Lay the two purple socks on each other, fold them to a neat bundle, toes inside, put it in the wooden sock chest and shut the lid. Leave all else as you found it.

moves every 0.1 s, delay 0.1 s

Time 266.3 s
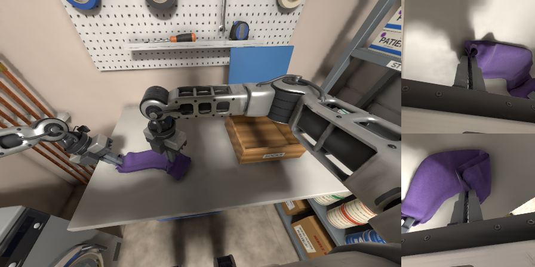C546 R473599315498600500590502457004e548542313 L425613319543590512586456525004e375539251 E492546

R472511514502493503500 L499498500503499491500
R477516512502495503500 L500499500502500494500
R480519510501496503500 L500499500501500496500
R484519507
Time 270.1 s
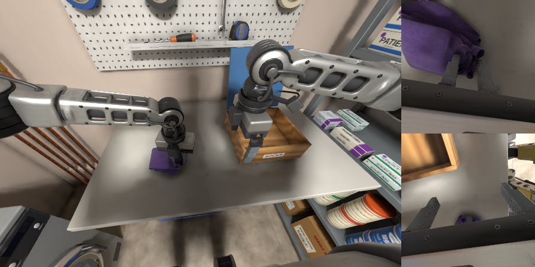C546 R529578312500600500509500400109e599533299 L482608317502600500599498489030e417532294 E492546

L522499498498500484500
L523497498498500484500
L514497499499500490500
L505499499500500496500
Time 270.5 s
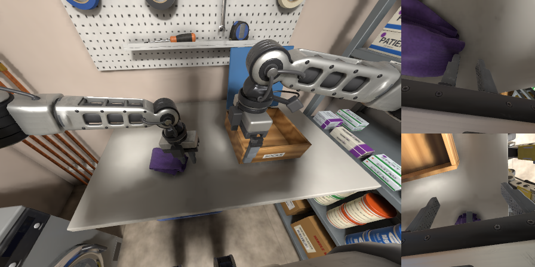C546 R529578312500600500509500400109e599533299 L491607316523597497597477489030e413537292 E492546

hold
hold
hold
R499500500 L499491501
L496480501500500501540
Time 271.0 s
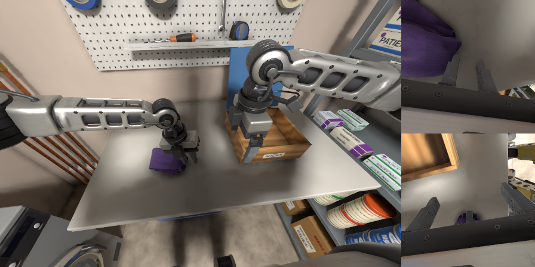C546 R529578312500600500509500400109e599533299 L492607316525597497596475489030e413537292 E492546

R499499500 L484471502500499501540
R498499500 L469468502500497501532
R492500501500501500500 L450473503500495502500
R483501502500503500500 L438481503500495503500
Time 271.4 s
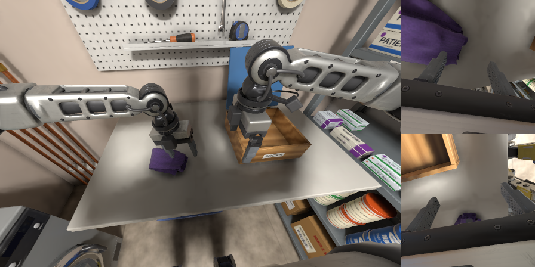C546 R528578312500600500509500400109e599533299 L484596317524597498597476491080e406531289 E492546

R469502504500505500500 L433485500499495504500e461488466
R457502506500508500500 L433485496499494504500
R450504507500509500500 L433486494500494503500
R448507507500509500500e450499519 L433487492500494503500
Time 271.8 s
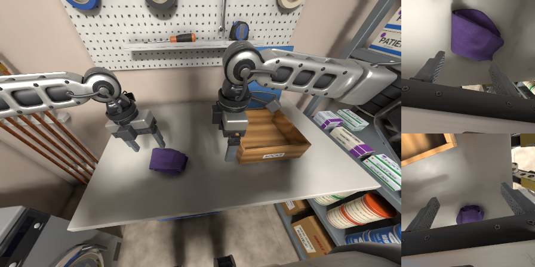C546 R516578314500600500501500400109e587533306 L456588317519598500598481499080e389527274 E492546

R448508507500509500500e450498515 L433488491499495504500
R448509507500510500500 L433489490499495505500
R448513507501510501500 L435492489499495504500
R450517507501509501500 L440494488500495504500
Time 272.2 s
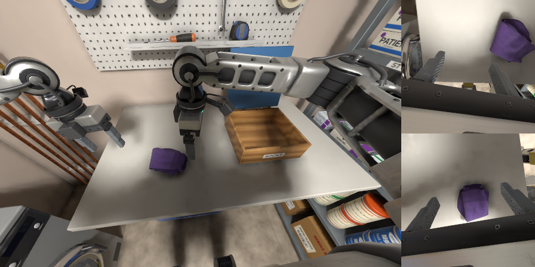C546 R493582318501600499487499401109e564533313 L427582314514599501599486507080e376526255 E492546

R454520507500508501500 L455495490500497503500
R459523506500507500500 L472497494499498502500
R470520505501505500500 L487499498
R481513503501503501500
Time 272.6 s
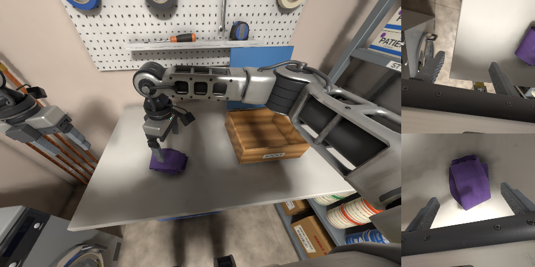C546 R473590321501600499474499403109e544537313 L407580310511599501599489513080e372528243 E492546

R492506502
R498502501
hold
hold
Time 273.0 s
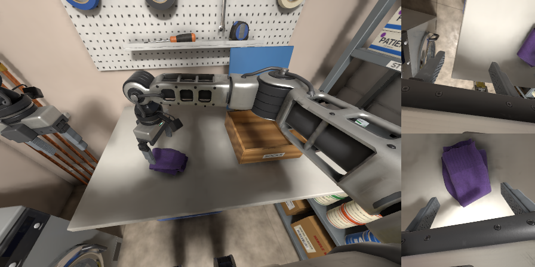C546 R467594321500600500472500404109e539538312 L406580310510599501599490513080e372528243 E492546

R502505501500505500500
R504512502500509500500
R505522502500509500500
R504529501500508500500
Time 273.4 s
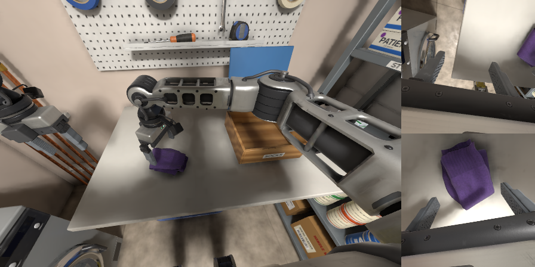C546 R469598322500600500464500407109e540540312 L406580310510599501599490513080e372528243 E492546

R503531501
R501529500
R500525500
R499520500500500500480
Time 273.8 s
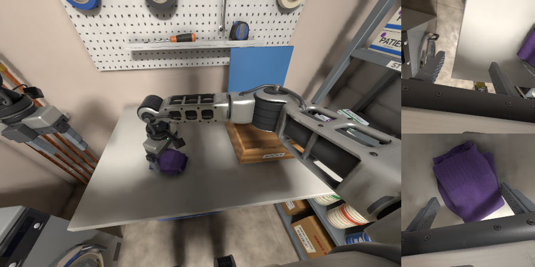C546 R470611322500600500459500409109e540546311 L406580310510599501599490513080e372528243 E492546

R500512500
R501504499500500500460
R501502499500500500460
R500502500500500500490
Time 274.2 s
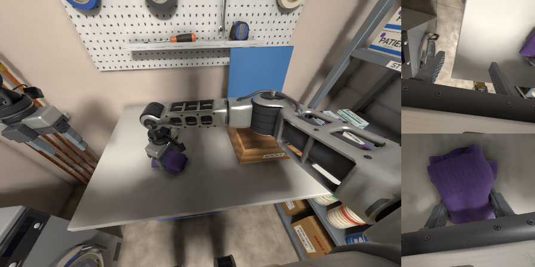C546 R470615322500600500458500409051e540549311 L406580310510599501599490513080e372528243 E492546

R500502500500500500490
R501502499499500500490
R500501499499500500490
R499501500500500500490
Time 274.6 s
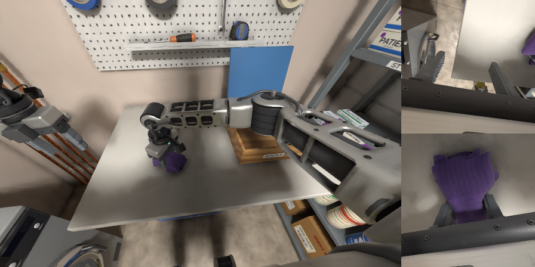C546 R470615322500600500458500409041e540549311 L406580310510599501599490513080e372528243 E492546

R499501500500500500490
R500501500499500500490
R500501499499500500490
hold
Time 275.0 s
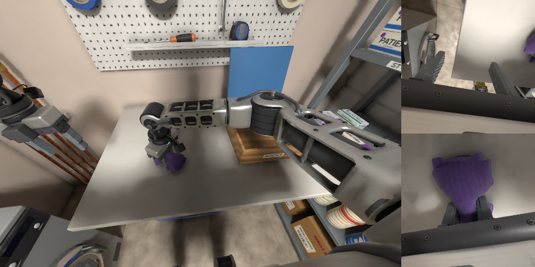C546 R469615322500600500458500409023e540549311 L406580310510599501599490513080e372528243 E492546

hold
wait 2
R500495499
R500488499500499501500
R500479499
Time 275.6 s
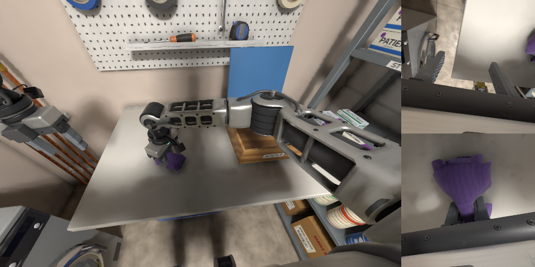C546 R469614322500600500458500409017e540549311 L406580310510599501599490513080e372528243 E492546

R502473500
R510469503500499499500
R519466506500497499500
R527468509499496500500
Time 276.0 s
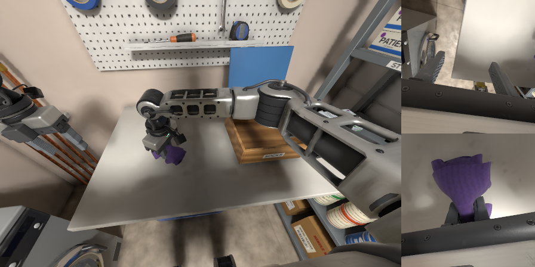C546 R471603322500600500460500409017e543543312 L406580310510599501599490513080e372528243 E492546

R531474509499495500500
R525483507500496500500
R516490505500498500500
R507495503
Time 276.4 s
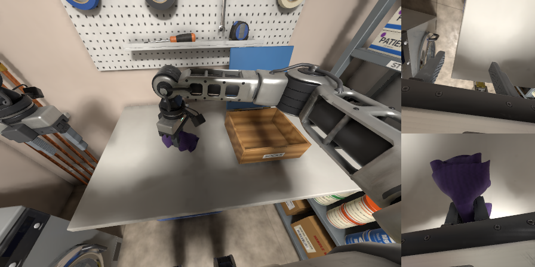C546 R483592326499600500465500406017e554537314 L406580310510599501599490513080e372528243 E492546

hold
R500500500
R500500500500499500500
hold
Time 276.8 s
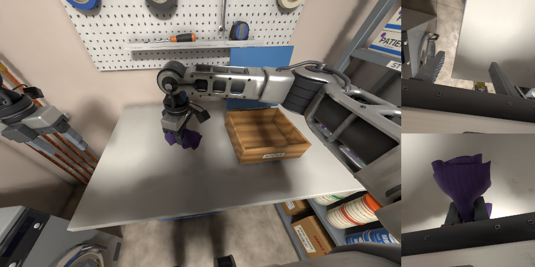C546 R485590327499600500466500406017e556537314 L406580310510599501599490513080e372528243 E492546

hold
hold
R508498502500498499500
R519494505500495499500
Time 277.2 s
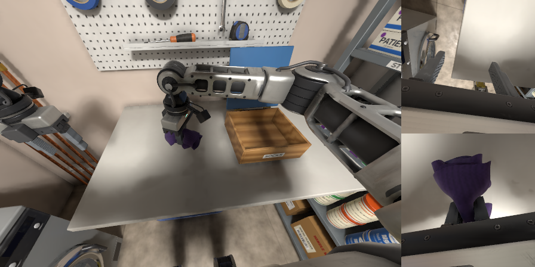C546 R485590327500600500467500406017e556537314 L406580310510599501599490513080e372528243 E492546

R534490510500491500500
R548488515500488500500
R556488517499487500500
R558491518499487500500
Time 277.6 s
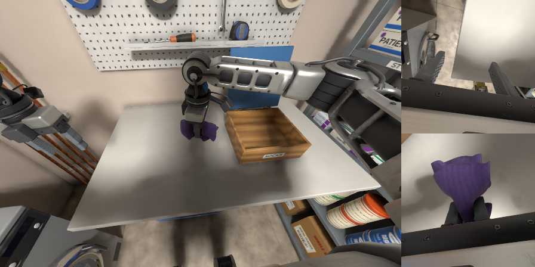C546 R502586332500600501481500402017e569535313 L406580310510599501599490513080e372528243 E492546

R559495519500488499500
R560498520500489499500
R560500520500490500500
R559502521500490500500
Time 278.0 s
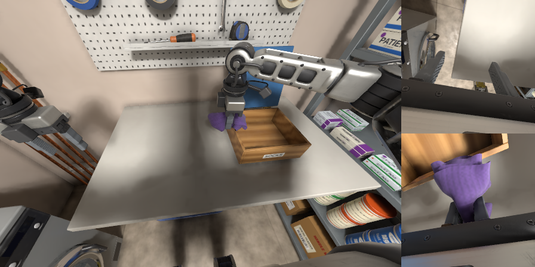C546 R529584340500600500498500400017e589534305 L406580310510599501599490513080e372528243 E492546

R559503521500491499500
R558505520500493499500
R551512516500495500500
R542521511
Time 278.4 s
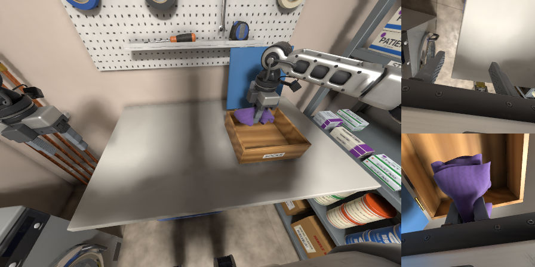C546 R554586348500600500509500400017e602534297 L406580310510599501599490513080e372528243 E492546

R529531506
R517537502
R507536500
R502532500
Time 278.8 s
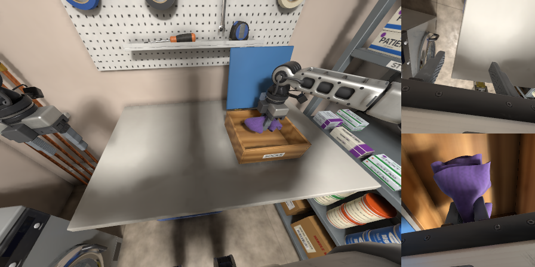C546 R566600350500600500510500401017e607539292 L406580310510599501599490513080e372528243 E492546

R499527500
R499521500500500500538e498504501
R500511500
R500501500500499500540
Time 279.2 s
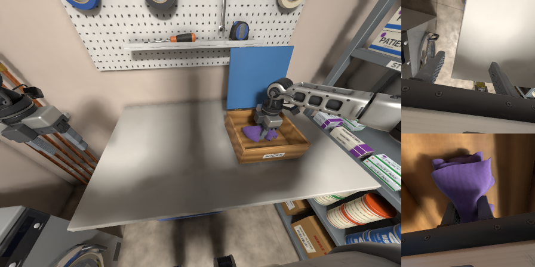C546 R566611350500600500510500401041e606543292 L406580310510599501599490513080e372528243 E492546

R500498500500500500540
R500498500500500500534
hold
hold
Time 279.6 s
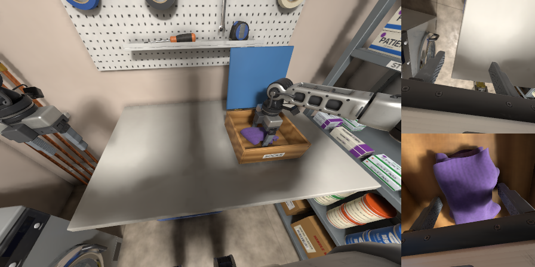C546 R566610350500600500511500401100e606542292 L406580310510599501599490513080e372528243 E492546

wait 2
R500493501
R499485501501500500500
R499475500
R500470500500500500485
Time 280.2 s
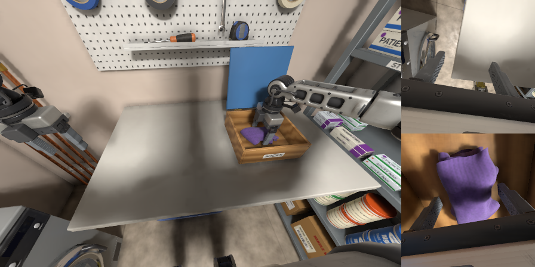C546 R565607351500600500511500401100e606541292 L406580310510599501599490513080e372528243 E492546

R500474500
R500482500500500500460
R500491500500500500460
R500500500500500500460
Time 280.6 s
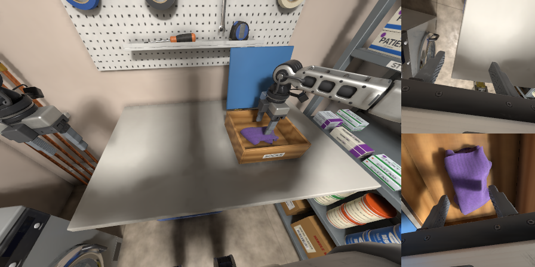C546 R565596351500600501511501401058e607538292 L406580310510599501599490513080e372528243 E492546

R500509500500500500470
R500515500
R500519500
R500521500
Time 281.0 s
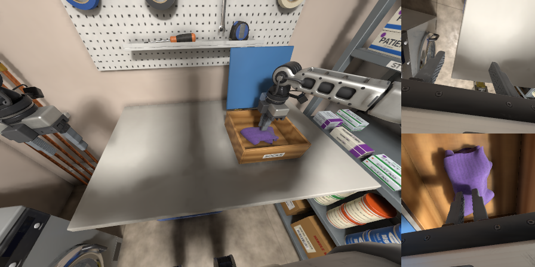C546 R565599351500600501511501401015e607539292 L406580310510599501599490513080e372528243 E492546

R500518500
R500513500500500500520
R500508500
R500504500500500500538
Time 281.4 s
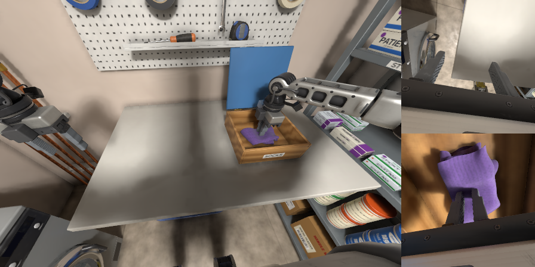C546 R565607351500600501511500401017e607541292 L406580310510599501599490513080e372528243 E492546

R500502500
R500502500500500500517
R500500500
hold
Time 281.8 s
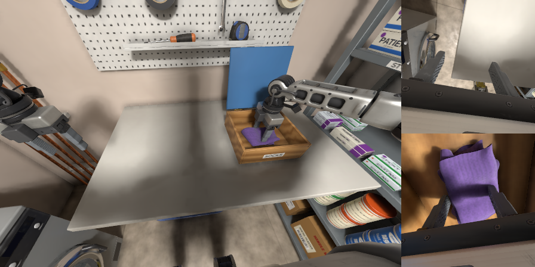C546 R565608351500600500511500401072e606542292 L406580310510599501599490513080e372528243 E492546

hold
hold
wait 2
R500489500
R500477500
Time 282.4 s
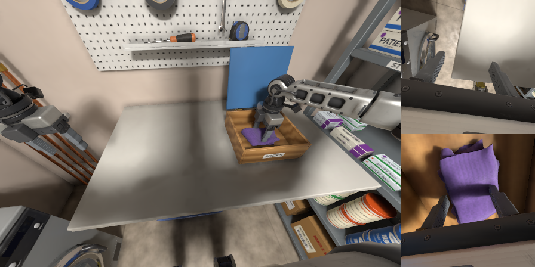C546 R565608351500600500511500401072e607542292 L406580310510599501599490513080e372528243 E492546

R500464500
R501453501
R503444507503501499500
R506440515508502497500e499476501 Le500500500
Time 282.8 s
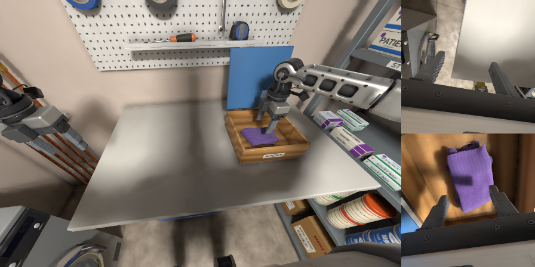C546 R566593351500600501511501401072e607537292 L406580310510599501599490513080e372528243 E492546

R509439522512503496500
R511441528515503495500
R512444534517503494500
R511446538518502494500
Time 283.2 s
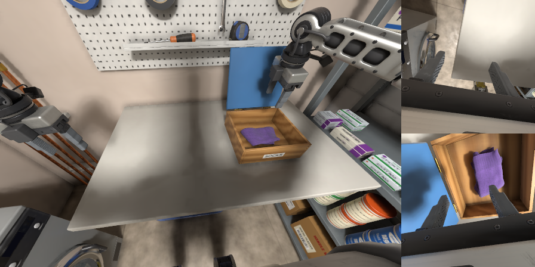C546 R569566360506598518507517402072e607527292 L406580310510599501599490513080e372528243 E492546

R508448540517502495500
R505451542516502495500
R501459543515501495500
R497467542512500496500
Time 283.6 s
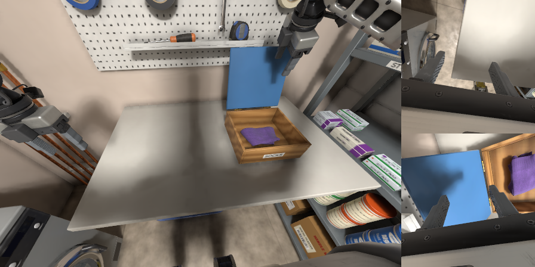C546 R573543377515590541506541409072e600519297 L406580310510599501599490513080e372528243 E492546

R496478535508500497500
R496487524505500498500
R498495512
R500499504
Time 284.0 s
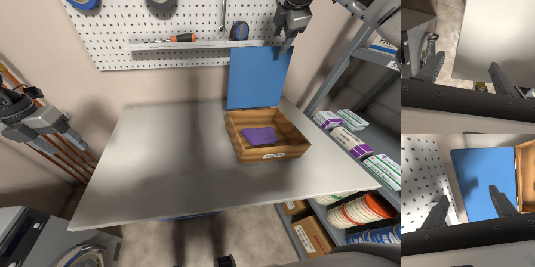C546 R572532392519583552508551415072e589514303 L406580310510599501599490513080e372528243 E492546

R500500501501500499500
hold
hold
R502506503
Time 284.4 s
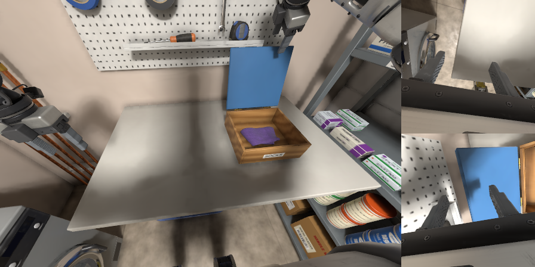C546 R572532393520583553509552415072e589514303 L406580310510599501599490513080e372528243 E492546

R505511507500499501500
R507516511
R508518512
R507517511
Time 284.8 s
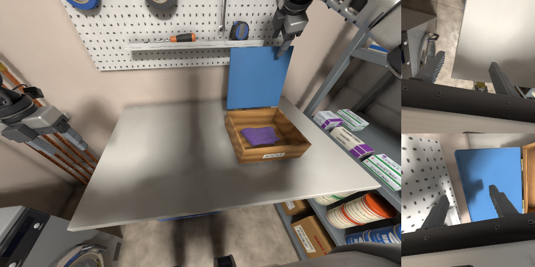C546 R574536396519583553509552415072e588516304 L406580310510599501599490513080e372528243 E492546

R506513507500500500475
R504507497
R503504487500499501500
R503502480500498503500
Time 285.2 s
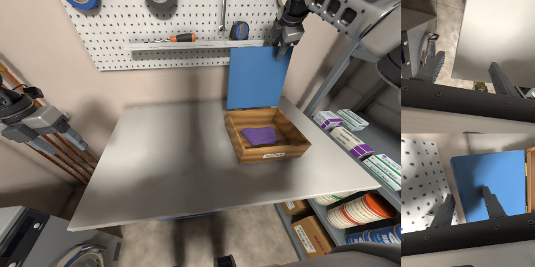C546 R577542398519583553509552415047e589519304 L406580310510599501599490513080e372528243 E492546

R503501475500497504500
R504501469499496507500
R505502463498494509513
R507503457498494509500
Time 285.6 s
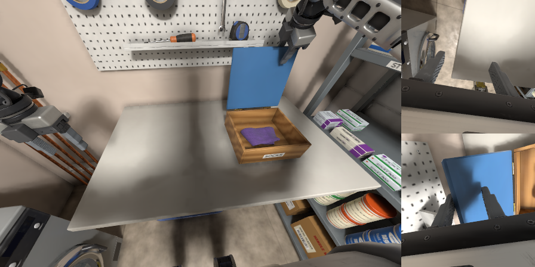C546 R578542387510584554509553416047e601521297 L406580310510599501599490513080e372528243 E492546

R507506453499495509529
R507511450501496507500
R506515449503497505500
R506523451504499503500
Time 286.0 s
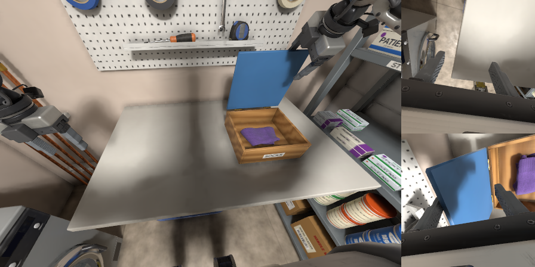C546 R580544367496584555509555417089e617526280 L406580310510599501599490513080e372528243 E492546

R506529455506500502500
R505534462506500501500
R504537467506499501500
R502539474506499501500
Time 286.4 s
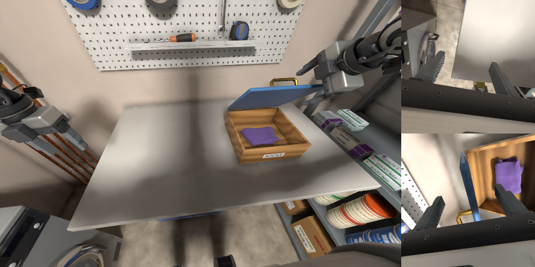C546 R582556348494578562508562422090e627531257 L406580310510599501599490513080e372528243 E492546

R502540479505500501500e505502466
R501536484504500501500e502502474 Le500495500
R501531487503500501500e501500482
R501527489502500501500e501498487
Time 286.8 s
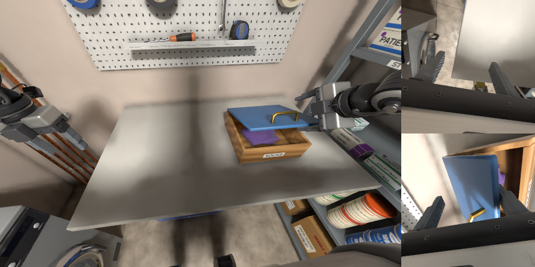C546 R583573338492573568508568428090e629532241 L406580310510599501599490513080e372527243 E492546

R501525490501500500500e501500491
R501516492
R501510493
R501507495500500500500
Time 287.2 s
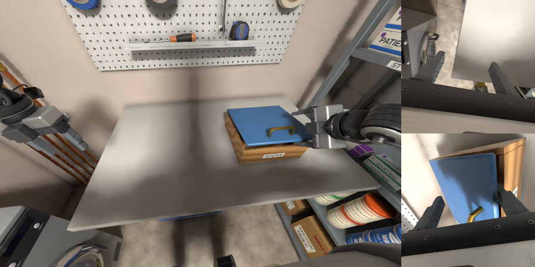C546 R584583333492571570508570429090e629532237 L406580310510599501599490513080e372527243 E492546

R501506496
R501507496
R501509496
R501511496
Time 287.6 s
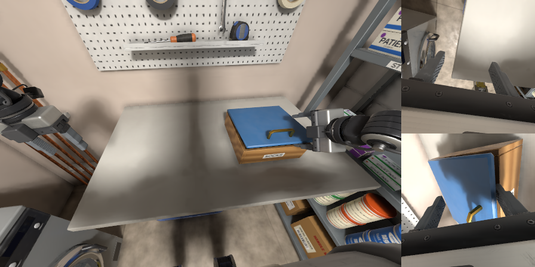C546 R584584332492570571508572431088e629531235 L406580310510599501599490513080e372527243 E492546

R501512497
R501514497
R501515497
R501517497
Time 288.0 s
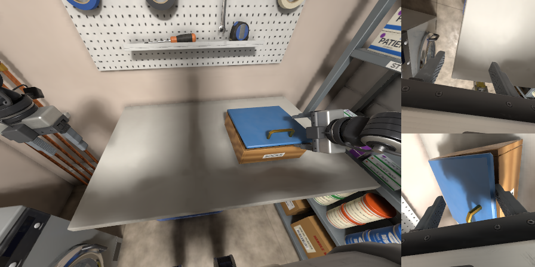C546 R584584332492569572508572431086e629531235 L406580310510599501599490513080e373527243 E492546

R501518497
R502519496
R502520495
hold
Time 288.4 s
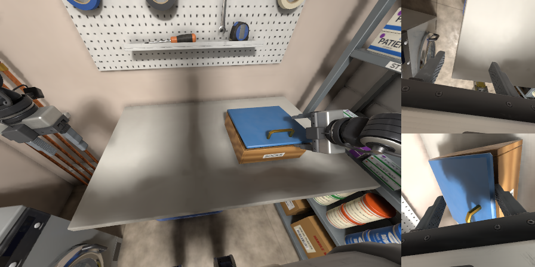C546 R584585332492569572509573432085e629531235 L406580310510599501599490513080e373527243 E492546

hold
R501509499
R501500501
R501498500
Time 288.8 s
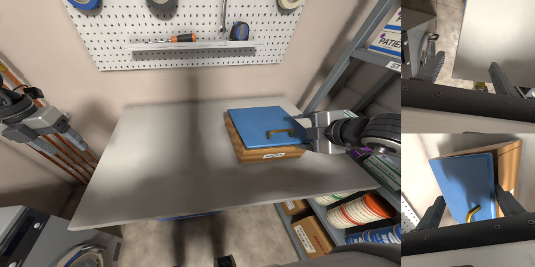C546 R584584332492570571508572431087e629531235 L406580310510599501599490513080e373527243 E492546

R501495500
R500498498
hold
hold
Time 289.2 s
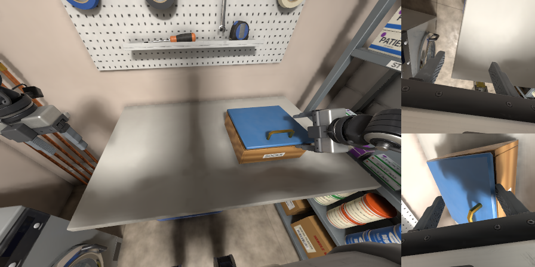C546 R584584331492571570508570429090e629531234 L406580310510599501599490513080e372527243 E492546

hold
R500502500
R501504499
R501504499
R500504500500501500500
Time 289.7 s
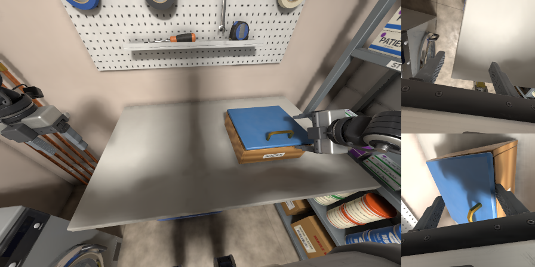C546 R584585331492571570508570429090e629531234 L406580310510599501599490513080e372527243 E492546

R500505500
R500504500
R500505501
R500504501
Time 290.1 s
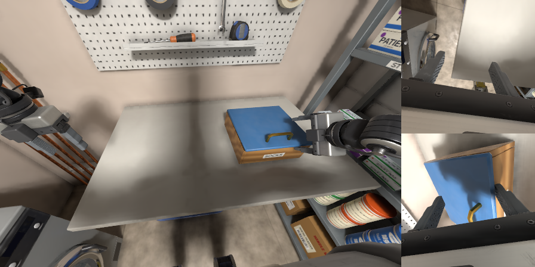C546 R584587330492571570507570429090e629531234 L406580310510599501599490513080e372527243 E492546

R500504500
R500503500
R500503499
R500503498
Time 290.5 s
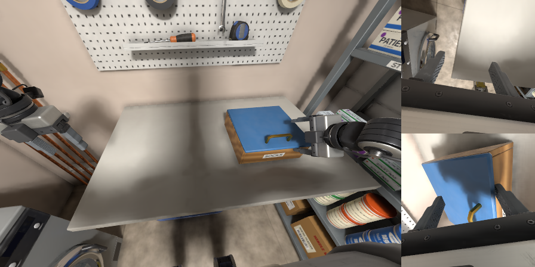C546 R584588330492571570507570429090e629531235 L406580310510599501599490513080e372527243 E492546

hold
hold
hold
R501499494497500499500
